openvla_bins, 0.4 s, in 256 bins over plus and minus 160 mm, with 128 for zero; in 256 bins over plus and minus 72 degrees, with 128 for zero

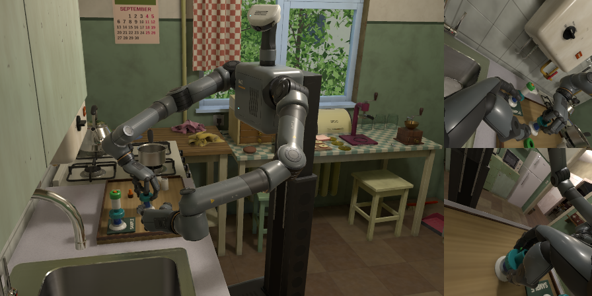R -278 171 1457, 2 95 32, 94 10 -34, 41, tips 17 18 123, 26 74 124, 6 76 124, -13 40 65. L -211 187 1237, -17 -13 98, 97 -19 14, 35, tips 17 -11 124, 27 -81 125, 6 -44 75, -13 -40 67. Camera 726, 2 -94 -33

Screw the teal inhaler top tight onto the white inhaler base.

128 133 130 128 131 129 67 128 132 125 127 125 127 128 124 126 128 128 125 128 128 128 128 128 128 92 128 128 128 128 128 128 128 128 128 128 128 128
